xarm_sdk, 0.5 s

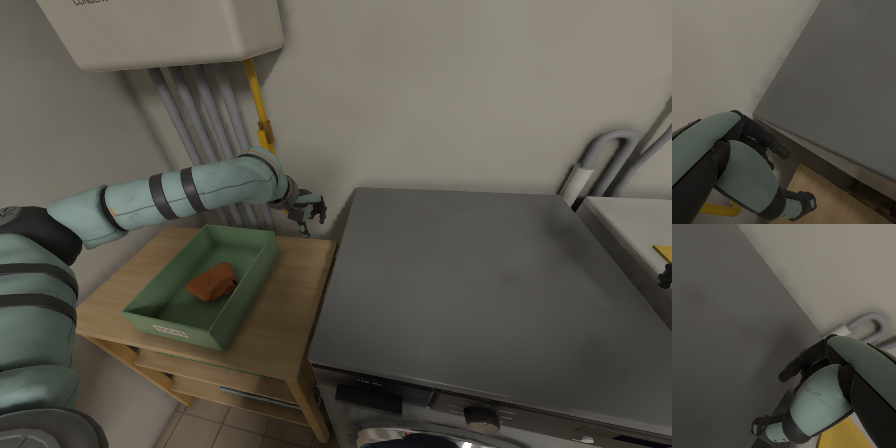R 577 -322 941, 6 3 -100, 94 35 7, 27, tips 13 12 105, 13 67 105, 5 37 62. L 558 281 944, 1 0 -100, -98 20 -1, 26, tips 13 -12 104, 13 -66 105, 5 -37 62. Base. Head 24 28. Camera 189 36 1304, 69 35 -63, 39 -92 -9
right.set_servo_cartesian([576.6, -321.5, 941.3, 176.2, -0.2, 110.3])
right.set_gripper_position(287)
right.move_thumb(12.6, 11.9, 104.7)
right.move_index(13.0, 66.8, 105.3)
right.move_middle(5.2, 36.7, 62.5)
left.set_servo_cartesian([558.3, 281.3, 943.6, -179.2, 0.0, -101.6])
left.set_gripper_position(276)
left.move_thumb(12.8, -12.5, 104.4)
left.move_index(13.1, -65.7, 105.4)
left.move_middle(5.1, -36.7, 62.2)
base.move(0.0, 0.0, 0.0)
head.move(23.6, 28.2)

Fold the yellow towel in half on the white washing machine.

right.set_servo_cartesian([576.6, -321.7, 941.3, 176.2, -0.2, 110.3])
right.set_gripper_position(288)
right.move_thumb(12.6, 12.2, 104.7)
right.move_index(13.1, 66.9, 105.3)
right.move_middle(5.2, 36.6, 62.9)
left.set_servo_cartesian([503.2, 178.3, 944.3, -177.4, -0.1, -92.8])
left.set_gripper_position(285)
left.move_thumb(13.0, -11.6, 104.5)
left.move_index(13.1, -66.2, 105.5)
left.move_middle(5.1, -36.6, 61.5)
base.move(-0.1, 0.0, 0.0)
